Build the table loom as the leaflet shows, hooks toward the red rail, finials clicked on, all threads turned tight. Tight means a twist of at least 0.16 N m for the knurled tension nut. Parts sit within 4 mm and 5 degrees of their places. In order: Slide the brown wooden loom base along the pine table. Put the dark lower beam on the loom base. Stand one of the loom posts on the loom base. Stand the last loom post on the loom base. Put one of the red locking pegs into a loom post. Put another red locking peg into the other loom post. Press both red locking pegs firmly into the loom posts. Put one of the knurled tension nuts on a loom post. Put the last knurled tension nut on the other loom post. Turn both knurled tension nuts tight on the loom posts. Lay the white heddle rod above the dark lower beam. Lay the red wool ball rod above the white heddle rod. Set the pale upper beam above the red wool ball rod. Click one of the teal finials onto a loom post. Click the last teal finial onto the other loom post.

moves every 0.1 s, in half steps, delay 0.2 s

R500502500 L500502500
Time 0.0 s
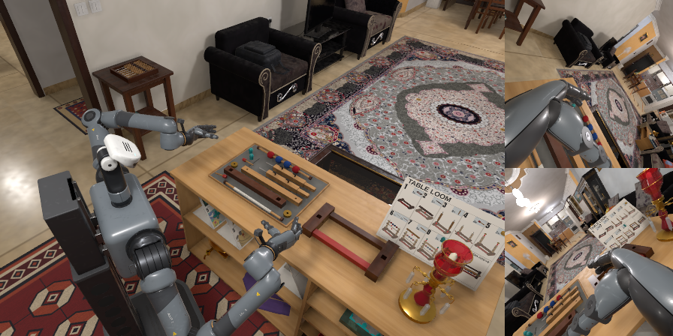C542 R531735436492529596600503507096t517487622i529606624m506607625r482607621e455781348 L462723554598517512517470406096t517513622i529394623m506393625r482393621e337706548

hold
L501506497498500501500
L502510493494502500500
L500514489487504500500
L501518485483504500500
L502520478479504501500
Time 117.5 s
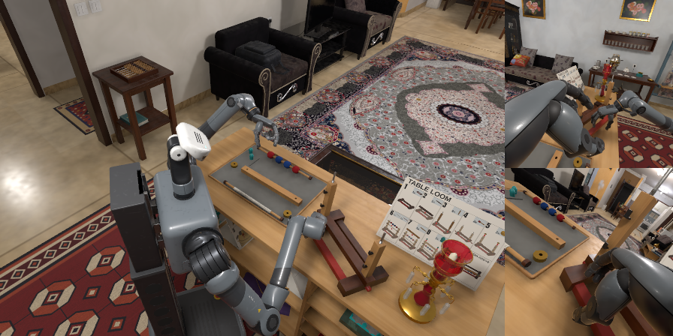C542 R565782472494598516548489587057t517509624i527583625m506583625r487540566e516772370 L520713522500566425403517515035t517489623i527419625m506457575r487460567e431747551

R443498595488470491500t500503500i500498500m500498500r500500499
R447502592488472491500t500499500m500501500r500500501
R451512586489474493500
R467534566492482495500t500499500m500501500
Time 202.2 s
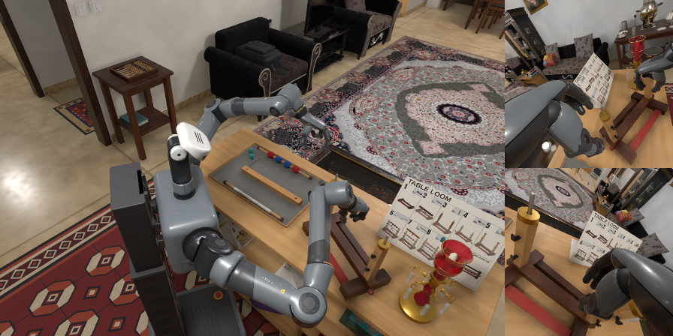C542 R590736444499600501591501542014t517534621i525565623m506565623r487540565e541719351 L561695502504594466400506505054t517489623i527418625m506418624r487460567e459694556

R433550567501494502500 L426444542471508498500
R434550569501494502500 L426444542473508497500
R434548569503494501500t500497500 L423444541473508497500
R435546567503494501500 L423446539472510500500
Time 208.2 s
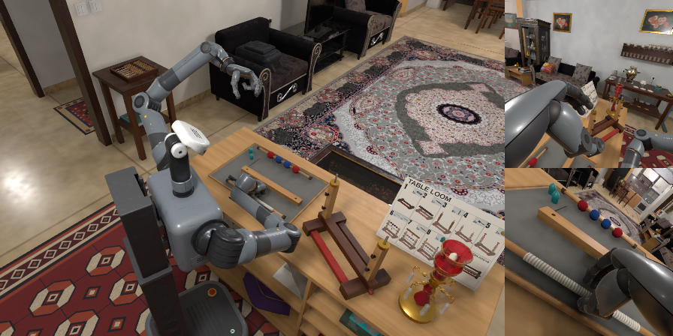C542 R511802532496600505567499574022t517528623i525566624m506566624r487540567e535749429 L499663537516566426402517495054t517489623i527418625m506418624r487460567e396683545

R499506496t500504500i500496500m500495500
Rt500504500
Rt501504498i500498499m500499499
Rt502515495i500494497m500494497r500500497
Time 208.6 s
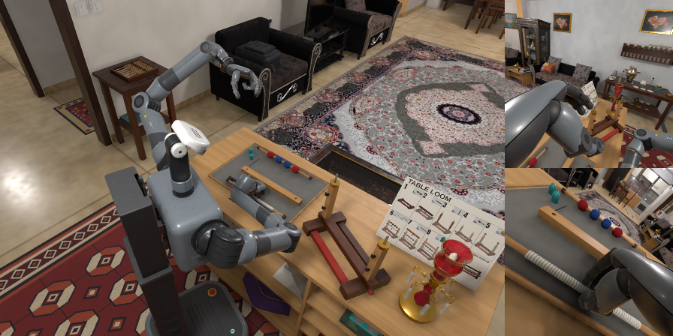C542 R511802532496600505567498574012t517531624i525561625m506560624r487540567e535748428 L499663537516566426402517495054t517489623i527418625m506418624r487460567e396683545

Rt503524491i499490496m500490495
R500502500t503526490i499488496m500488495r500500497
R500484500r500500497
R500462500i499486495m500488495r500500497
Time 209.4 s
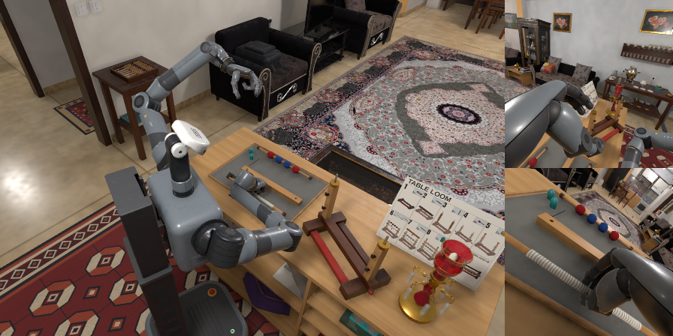C542 R510794532496600505567499574009t517534623i525560624m506560624r487540561e537745429 L499663537516566426402517495054t517489623i527418625m506418624r487460567e396683545

hold
Rt502521492i499489496m500490496
Rr500501499 B500500498
B500500489
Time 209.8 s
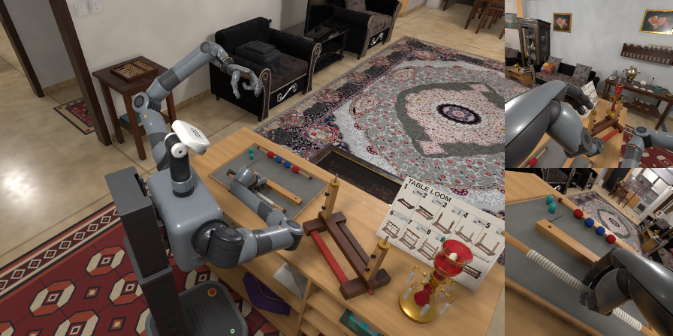C542 R511791532496600505567499574009t517534623i525560624m506560624r487541558e537745429 L499663537516566426402517495054t517489623i527418625m506418624r487460567e396683545

Rt503520492r500501499 B500500472
R503502497t503519493r500501499 B500500455
Ri499490496 L505504496 B500500448
Rt502519493m500491496 B500500453
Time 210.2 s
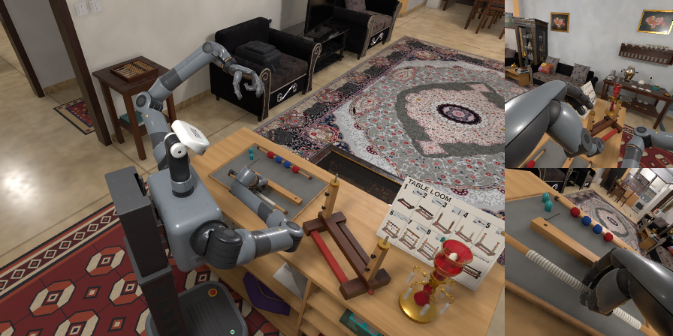C542 R515791528497600505571499571009t517534623i525560624m506560624r487542557e537745421 L504663534512566425402517500054t517489623i527418625m506418624r487460567e405683548

R500502500 B500500468
hold
R495502504t502520492i499489496m500490495
hold
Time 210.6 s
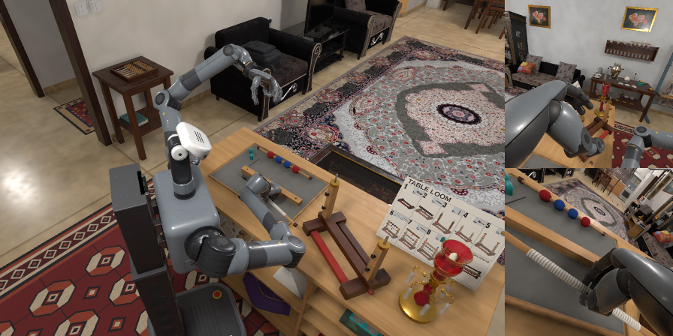C542 R528791517497600506579499561009t517534623i525560624m506560624r486543556e536745411 L518663524502566425402517512054t517489623i527418625m506418624r487460567e418683551

hold
Rt503522491
Rt503523491i499488496m500489495
hold
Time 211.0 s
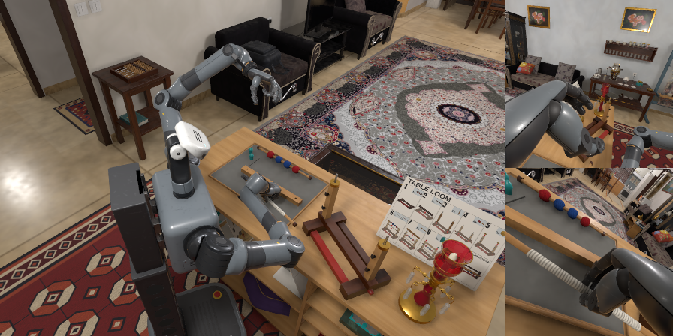C542 R527791518497600505578499562009t517534623i525560624m506559624r486543556e536745412 L517663525503566425402517511054t517489623i527418625m506418624r487460567e417683550

hold
hold
hold
R524488468504504494500
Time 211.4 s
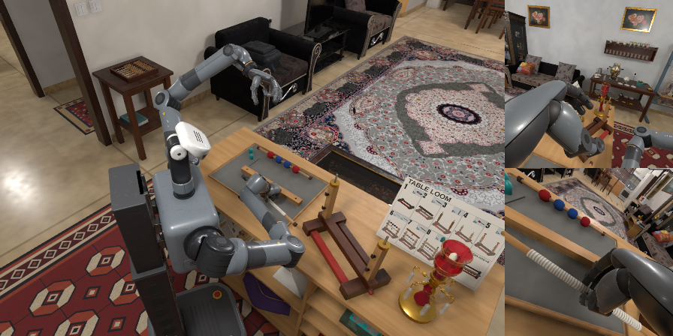C542 R527791518497600505578499562009t517534623i525560624m506559624r486543556e536745412 L517663525503566425402517511054t517489623i527418625m506418624r487460567e417683550

R549474435508508486500t502522492
R558468421509510484500
R556468422509508484500e528482419
R556470422507508485500t503521492i499489496m500490496e525478416
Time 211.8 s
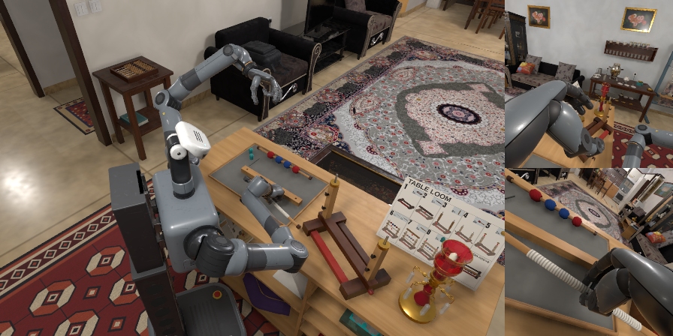C542 R534787509504599509580491559009t517534623i525560624m506559624r486543556e540745400 L517663525503566425402517511054t517489623i527418625m506418624r487460567e417683550

R555472424507510485500e517480419
R556470426508510486500e511480419
R555468424508510486500t502520493i499490497m500491496e506478417
R555470424509510484500e500476419
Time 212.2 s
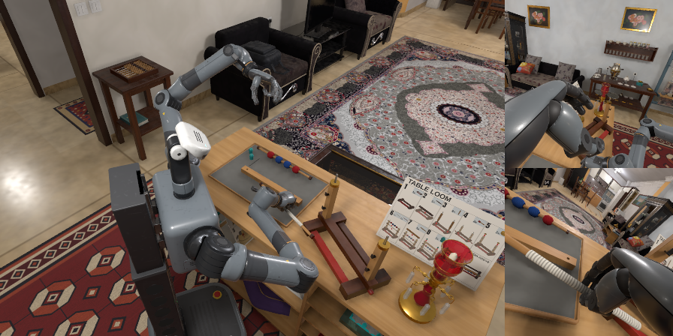C542 R547780492516597516582478552009t517534623i525560624m506559624r486543556e544741381 L517663525503566425402517511054t517489623i527418625m506418624r487460567e417683550

R556472426509508484500e495474417
R556472426507508485500t502519493e489472419
R556470426507510485500e484472421
R555470424509510484500t502518494i499491497m500492497e478468423
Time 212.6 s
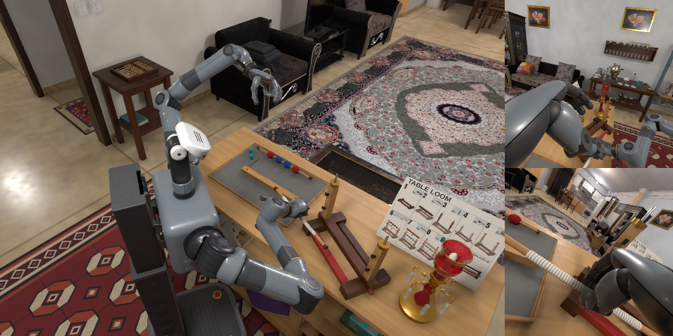C542 R559772476529594521582465545009t516534623i525560625m506559624r486543556e542736362 L517663525503566425402517511054t517489623i527418625m506418624r487460567e417683550

R555470424509510484500m500492496e475460422
R556470426509510484500t502517494
R557474428508508486500i499492497
R560480437508508486500
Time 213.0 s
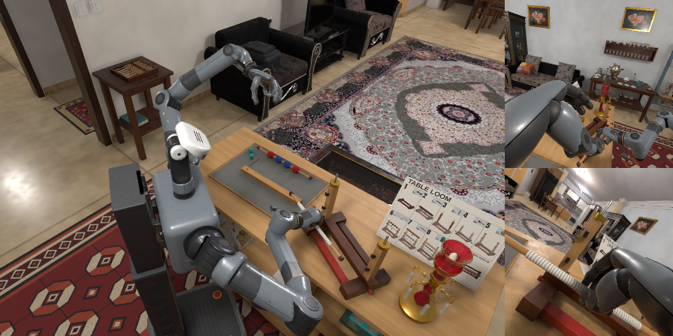C542 R572765459541588524580452536009t516533623i525560625m506559624r486543556e536729346 L517663525503566425402517511054t517489623i527418625m506418624r487460567e417683550

R564490453507508489500
R563504479504504492500t502519493i499491496e495490491
R554514502503502497500e508498510
R531514508t503520493i499490496m500491496
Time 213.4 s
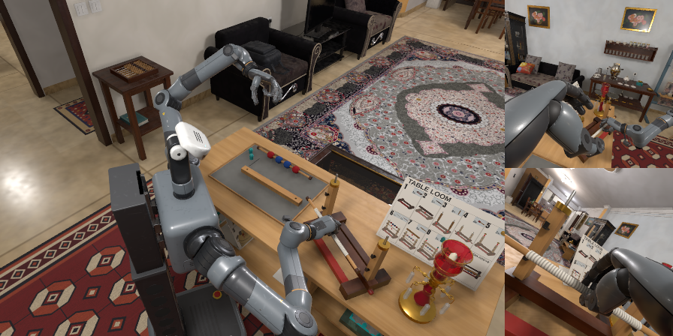C542 R586760447550582526577444529009t516533623i525560624m506559624r486543556e532725338 L517663525503566425402517511054t517489623i527418625m506418624r487460567e417683550

R510506503t503522492m500490496
R499502498499500498500t503523491i499489496m500489495
hold
hold
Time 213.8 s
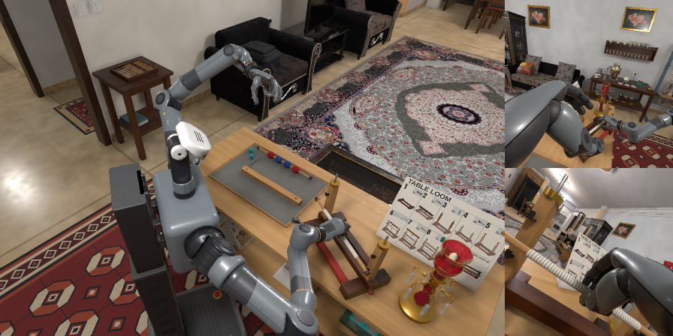C542 R592762448551582527577443528009t517534623i525560624m506559624r486543556e533726339 L517663525503566425402517511054t517489623i527418625m506418624r487460567e417683550

R501502502
hold
hold
R501502502
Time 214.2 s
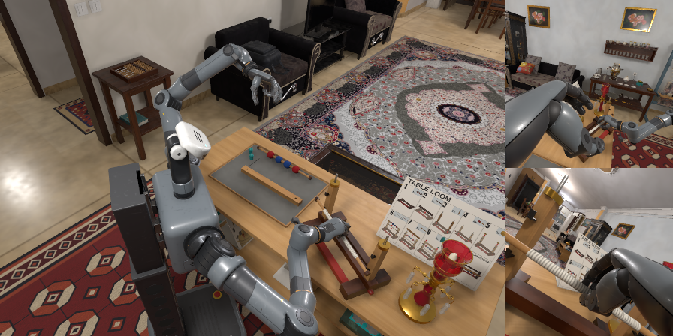C542 R591762448551582526577443528009t517534623i525560624m506559624r486543556e533726339 L517663525503566425402517511054t517489623i527418625m506418624r487460567e417683550

hold
hold
hold
hold
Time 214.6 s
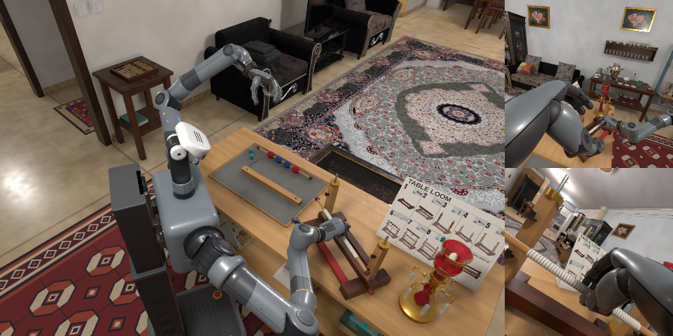C542 R592762448551582526577442528009t517534623i525560624m506559624r486543556e533726340 L517663525503566425402517511054t517489623i527418625m506418624r487460567e417683550

R514504503t503522492m500490495
R527508509497500499500
R529512510497500497500
R525514510497500497500
R515518505
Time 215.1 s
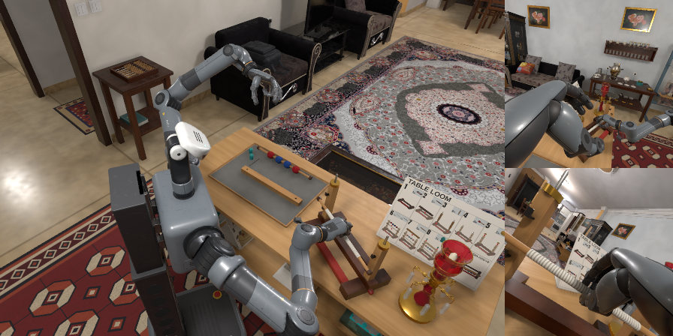C542 R595763449552582525576442529009t517534623i525560624m506559624r486543556e534727342 L517663525503566425402517511054t517489623i527418625m506418624r487460567e417683550

R504522500
R501524497
R500522500
R500514500
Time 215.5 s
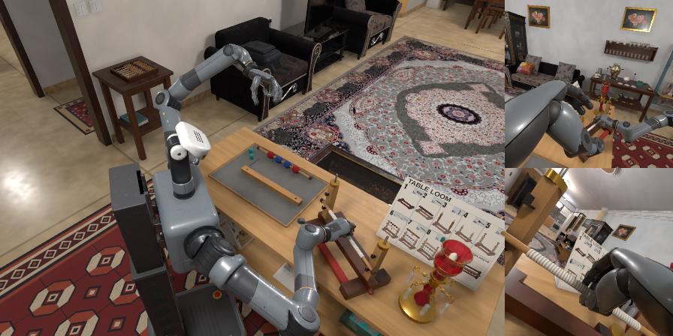C542 R598767450553581524576442530009t517534623i525560624m506559624r486543556e535730343 L517663525503566425402517511054t517489623i527418625m506418624r487460567e417683550

R500506500
Re504486500
hold
hold
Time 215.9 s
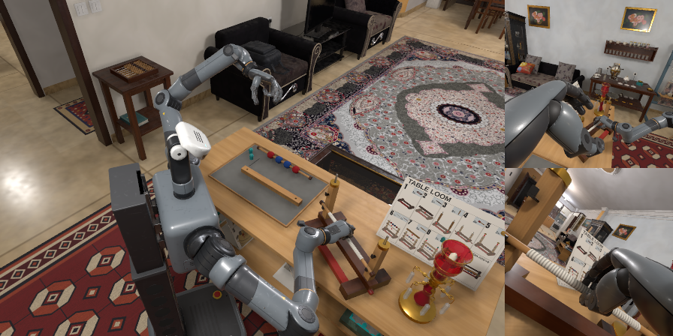C542 R598769450553581525576442530009t517534623i525560624m506559624r486543556e535730344 L517663525503566425402517511054t517489623i527418625m506418624r487460567e417683550

hold
hold
hold
R499502498
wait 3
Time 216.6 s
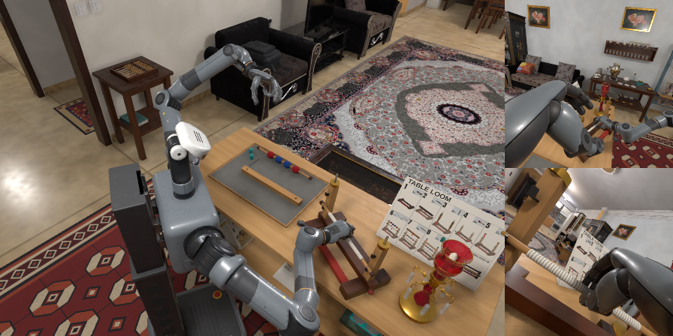C542 R598769450553581524576442530009t517534623i525560624m506559624r486543556e535730344 L517663525503566425402517511054t517489623i527418625m506418624r487460567e417683550

R500504500t501511497i500495499m500495498
Rt499500500i500499500m500499500
Rt500499500i500501500m500501500
Rt500499500i500502500m500502500
Rt500499500i500502500m500502500
Rt500498500i500503500m500503500
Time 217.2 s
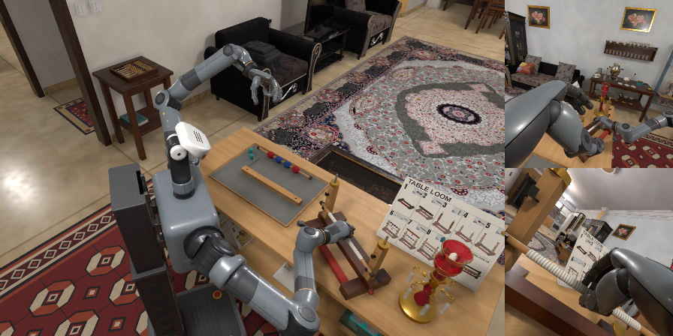C542 R598769450553581525576442529013t516531624i525561624m506561624r486543556e535730344 L517663525503566425402517511054t517489623i527418625m506418624r487460567e417683550

Rt500496500i500503500m500503500
Rm500503500r500499502
Ri500502500r500499505
Rm500502500r500497507
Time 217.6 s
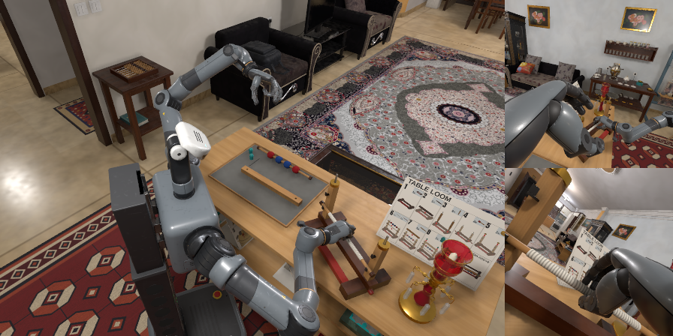C542 R598769450553581524576442530020t516528624i525565624m506564624r486543556e535730344 L517663525503566425402517511054t517489623i527418625m506418624r487460567e417683550

Ri500501500r500498507
Ri500501500r500499505
R499500498t500497500i500503500m500503500r500500503 L500502506502498499500t500499500
R487482494t500496500i500505500m500504500r500500502 L511500534508486504500i500501500m500501500
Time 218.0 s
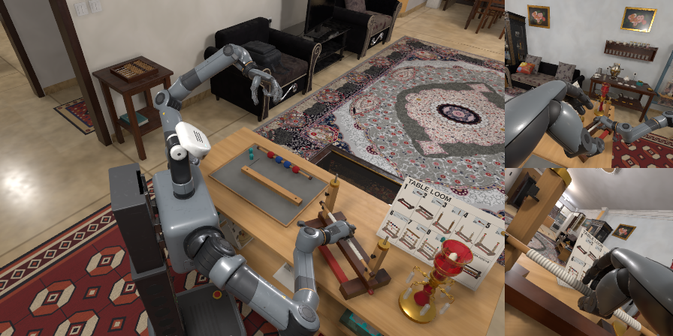C542 R598769450553581525576442530022t516527623i525566624m506566624r487540565e535730344 L517663525503566425402517511054t517489623i527418625m506418624r487460567e417683550

R474462486t500497500i500503500m500503500 L520500565515474507500
R466446478502496506500t501493500i501507500m500507500 L525512578519470506500
R465442468504490511500t501489500i501511500m500511500 L525530578519470506500
R466444459508484516500t500488500i501512500m500512500 L526550578520468508500
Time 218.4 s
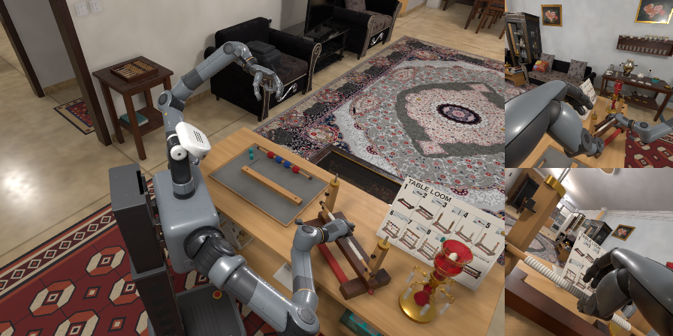C542 R593762447551582526576443530031t516523624i526571624m506571624r487540566e533725339 L521664537511573433401513498053t517488623i527419625m506418624r487460567e420685552

R467450457510480522500 L525564574520470508500
R468452454512478526500 L524574570519472506500
R471452455513476525500t500498500 L523582568519474506500
R471452455513476525500 L521588563517474506500
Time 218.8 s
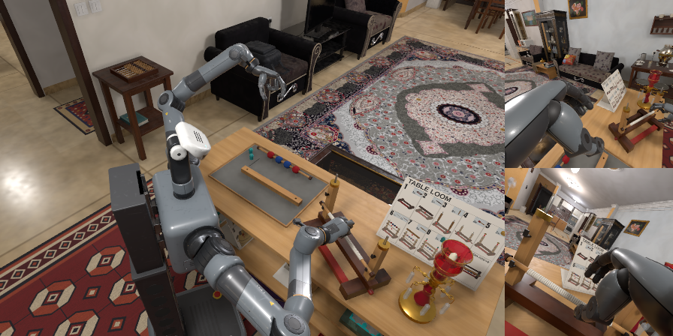C542 R585750438534586538580452537054t517512624i527582624m506582624r487540566e521708326 L527676554521582447403510477053t517488623i527419625m506418624r487460567e419685552

R471454455511478524500 L519586557515476505500
R479464465509484518500 L515568541511482502500
R487476477507490512500 L510548526509488501500
R489484483505492509500 L508540521507492502500
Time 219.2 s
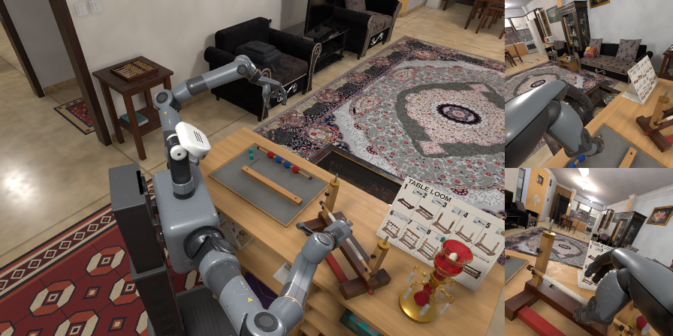C542 R579740430513586549580462546055t517511624i527582624m506583624r487540566e506691321 L532693566525588460408509463053t517488623i527419625m506418624r487460567e416683550

R491486482503492509500 L507538519505492502500
R491486482503492509500 L506538521505492502500
R489488483503492509500 L505536519504492500500
R487488483503492509500 L506536517504494500500
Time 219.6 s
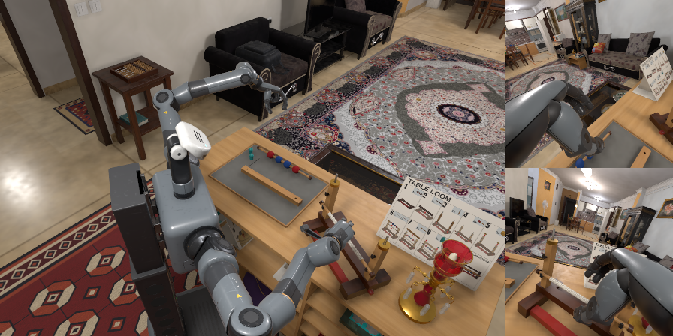C542 R577735426503585552579466550055t517511624i527582624m506583624r487540566e500686320 L533701571526590465410509458053t517488623i527419625m506418624r487460567e416683550

R488488485503494508500 L506536515505494502500
R487488488503492508500 L506536515505492502500
R489486487503492509500 L506534517504492500500
R487482483504490511500e489508493 L507540519504492500500
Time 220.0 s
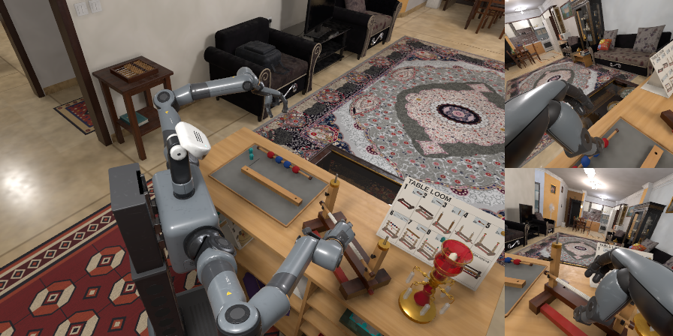C542 R574732422496584555578469554055t517511624i527582624m506583624r487540566e495683320 L535709575526592470412510453053t517488623i527419625m506418624r487460567e416683550

R481472473506486517500e484512491 L510562528507490502500
R474460463510480522500 L514588539510486505500
R471454457513476525500 L518600542512482504500
R472452459513476525500 L517600541511482502500
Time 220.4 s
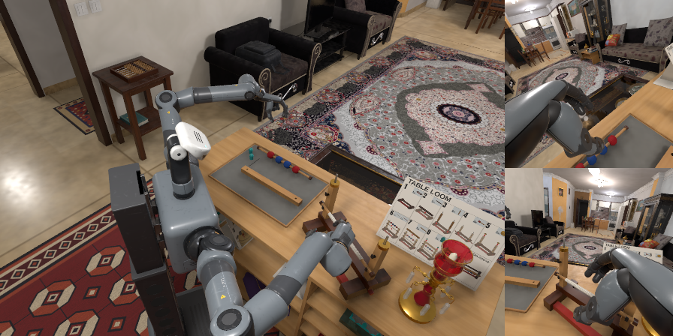C542 R569725416480579558576475560055t517511624i527582624m506583624r487540566e492685318 L537722582527593476416511447053t517488623i527419625m506418624r487460567e418686552

R475456460511478524500 L513594536510486503500
R475462462508480523500 L512586532509488501500
R481472471506484517500 L511588530509486501500
L512596532508486504500
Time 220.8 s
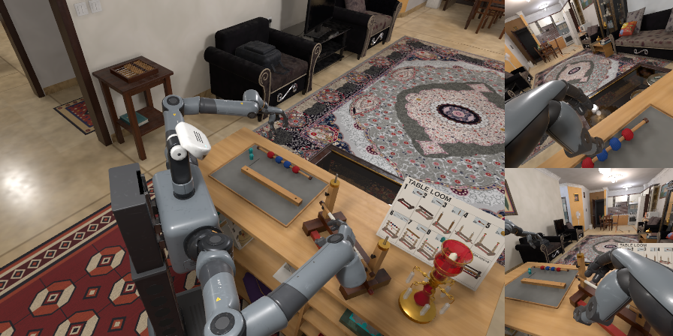C542 R562714408458568560569481570055t517511624i527582624m506583624r487540566e490688317 L540742590527595486422513439053t517488623i527419625m506418624r487460567e421695556

L514602533508486504500
L512608534510486503500e528558513
Re501508497 L512606532509488501500
L510598526506490500500
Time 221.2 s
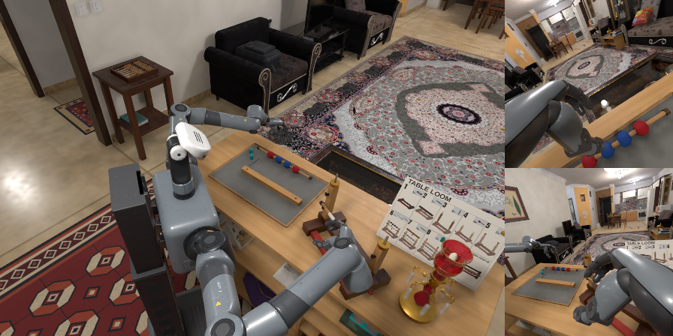C542 R561712406454566559567482572055t517511624i527582624m506583624r487540566e491689317 L543764598525597495428515432053t517488623i527419625m506418624r487460567e427708559

L507594519504492500500
L504584511504494500500
R500502500 L502564506
L501530502
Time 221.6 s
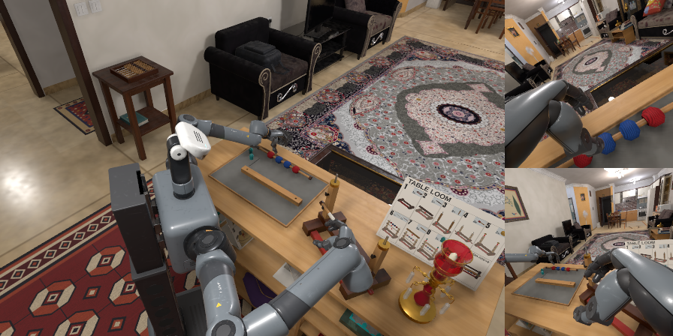C542 R561713406454566559567483572055t517511624i527582624m506583624r487540566e491690316 L544784602524597500432517429053t517488623i527419625m506418624r487460567e431722559

hold
hold
hold
hold
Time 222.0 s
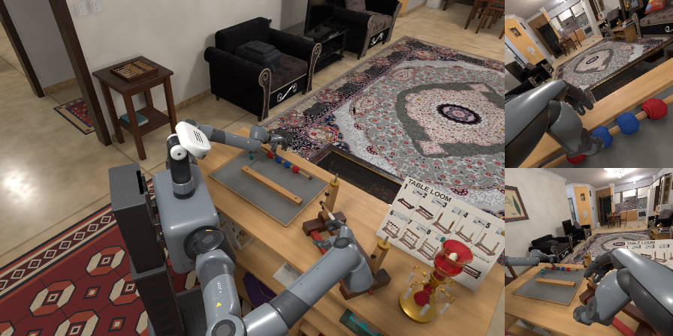C542 R561712406454566559567483572055t517511624i527582624m506583624r487540566e491690316 L544787602524597500432517429053t517488623i527419625m506418624r487460567e432724559

hold
L501502502
hold
hold
hold
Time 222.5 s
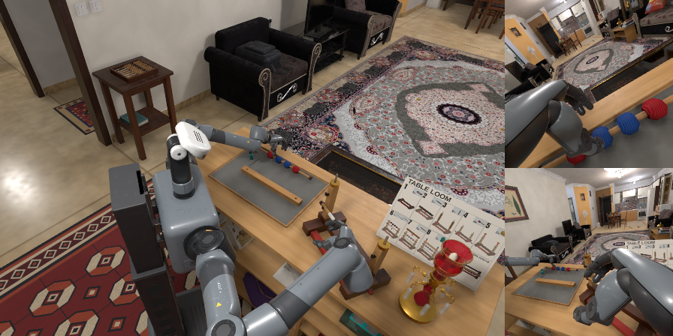C542 R561712406454566559567483572055t517511624i527582624m506583624r487540566e491690316 L545787602524597500432517429053t517488623i527419625m506418624r487460567e432724559

L499522498t500502500i500498500m500498500
L497542499501500502500
L498548501m500499500
L501542502t500497500i500503500m500503500
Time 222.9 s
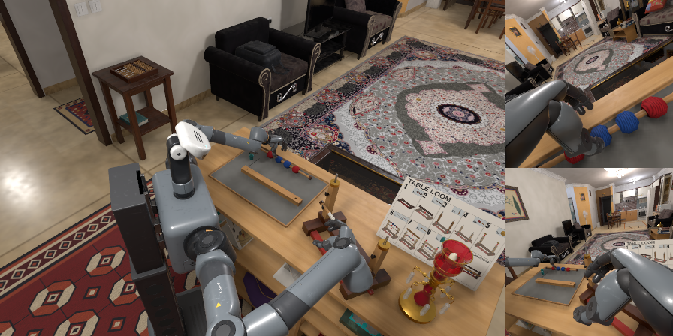C542 R561712406454566559567483572055t517511624i527582624m506583624r487540566e491690316 L544792602524597500432517429055t517489623i527417625m506417624r487460567e433727559

L500536500t500491500i499509500m500509500
L499528498t500488500i499511500m500512500
L500518500t500489500i499512500m500512500
Lt500498500i500502500m500501500
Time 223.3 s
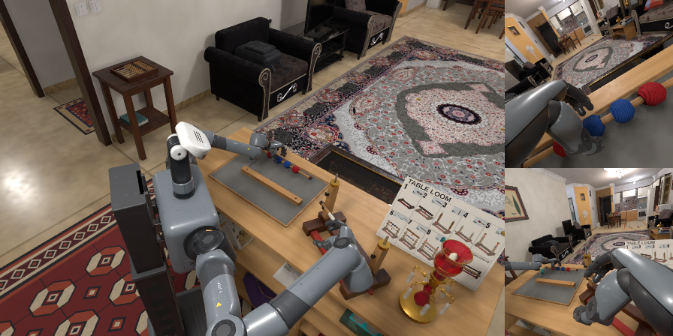C542 R561712406454566559567483572055t517511624i527582624m506583624r487540566e491690316 L544799602524597500432517429041t517482623i526425625m506425624r487460567e434732558

Lt501489498i500504499m500503499r500500498
Lt502478494i499508497m500508496r500500497
Lt502473492i499512496m500512495
Lt502475493i499513497m500512496r500500497
Lt503474493i499516497m500515496r500500497
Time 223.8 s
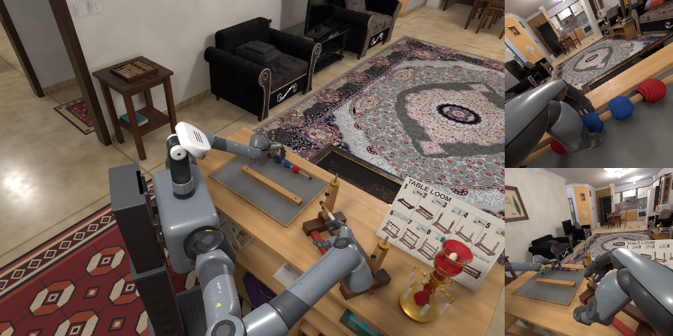C542 R561713406454566559567483572055t517511624i527582624m506583624r487540566e491690316 L544800602524597500432517429034t517478623i526427624m506427624r487460565e434733557

Lt503474492i499515497
Lt503473492m500514496r500500497
hold
L500498500
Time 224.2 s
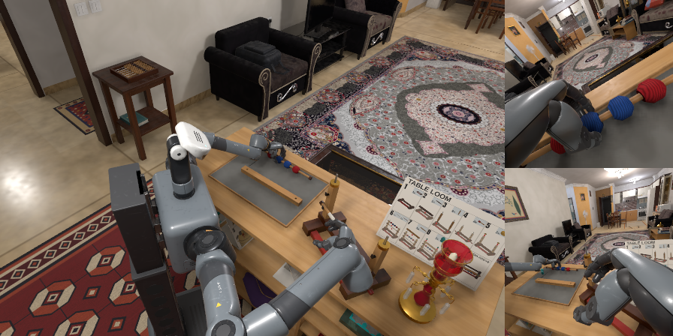C542 R561712406454566559567483572055t517511624i527582624m506583624r487540566e491690316 L544800602524597500432517429033t517478623i526428625m506428624r487460561e434733557

L500478500r500499498
L499456496
L493446475502504499500
L488446451503508501500r500499498e466442506
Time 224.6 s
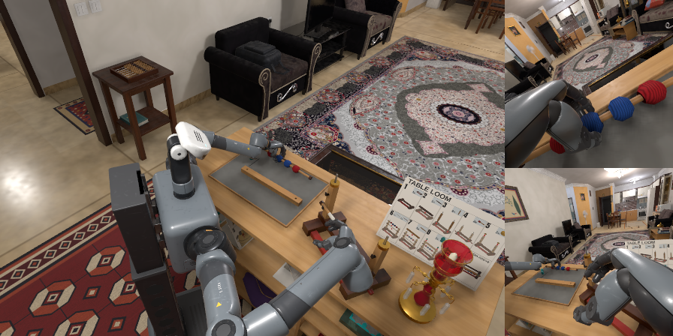C542 R561713406454566559567483572055t517511624i527582624m506583624r487540566e491690316 L544795602524597501432517429033t517478623i526428625m506428624r487459558e433729558

L484460427503510503500e470442505
L481476407504512505500
L484484397503514503500
L489484395505514502500
